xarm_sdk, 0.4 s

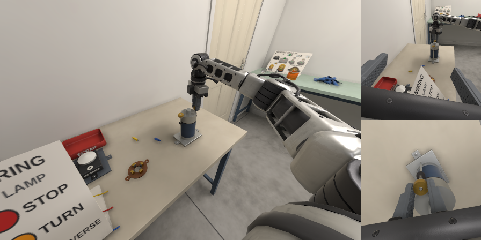R 542 -368 176, 0 0 -100, -99 13 0, 23. L 331 315 444, 46 -87 -18, -87 -40 -29, 110. Base. Head -29 36. Camera 117 -42 478, 71 -39 -59, -49 -87 0
right.set_servo_cartesian([542.1, -367.9, 176.0, 180.0, 0.2, -97.7])
right.set_gripper_position(176)
left.set_servo_cartesian([331.4, 315.0, 444.1, -122.2, -70.2, -121.8])
left.set_gripper_position(850)
base.move(0.0, 0.0, 0.0)
head.move(-29.0, 35.9)

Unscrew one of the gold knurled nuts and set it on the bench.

right.set_servo_cartesian([542.2, -367.9, 176.0, 180.0, 0.2, -48.3])
right.set_gripper_position(0)
base.move(-0.1, 0.0, 0.0)
